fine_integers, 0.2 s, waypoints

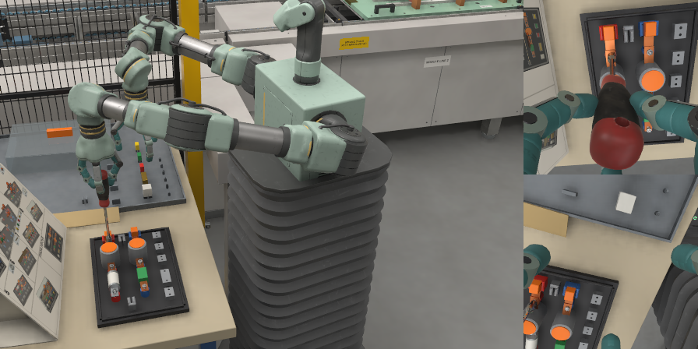R 397 -256 1079, 0 0 -100, -91 42 0, 103, tips 0 -60 146, 52 30 147, -51 30 147. L 548 -90 1097, 0 0 -100, -97 -26 0, 25, tips 0 25 146, 17 -9 146, -15 -8 146. Base. Camera 777 1275 2027, -37 -75 -56, -90 43 3
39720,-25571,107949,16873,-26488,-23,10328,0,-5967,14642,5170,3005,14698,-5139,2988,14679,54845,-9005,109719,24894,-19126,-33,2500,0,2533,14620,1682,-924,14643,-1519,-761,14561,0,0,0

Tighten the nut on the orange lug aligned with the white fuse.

39731,-25568,107950,16875,-26489,-29,10367,0,-5985,14640,5166,3010,14689,-5168,2995,14677,54811,-8950,109977,28615,-12912,-50,1010,100,433,13620,-118,1076,13243,-518,-61,13961,-3,2,2
